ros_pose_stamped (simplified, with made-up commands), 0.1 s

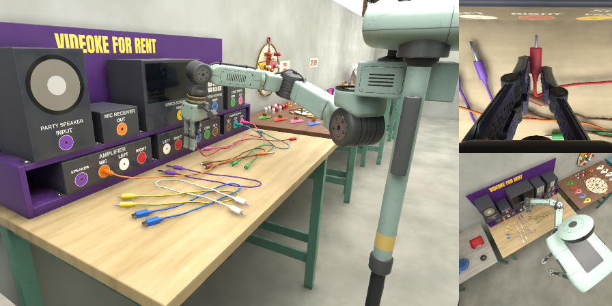R 744 76 69, 15 0 -99, -1 -100 0, 13. Base. Camera 93 906 369, 49 -82 -31, -86 -52 1
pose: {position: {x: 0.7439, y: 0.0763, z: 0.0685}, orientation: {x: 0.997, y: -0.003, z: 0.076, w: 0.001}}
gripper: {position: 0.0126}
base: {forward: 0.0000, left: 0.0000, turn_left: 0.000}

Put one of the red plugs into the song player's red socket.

pose: {position: {x: 0.7550, y: 0.0747, z: 0.0686}, orientation: {x: 0.997, y: 0.005, z: 0.076, w: 0.000}}
gripper: {position: 0.0000}
base: {forward: 0.0002, left: 0.0000, turn_left: 0.000}
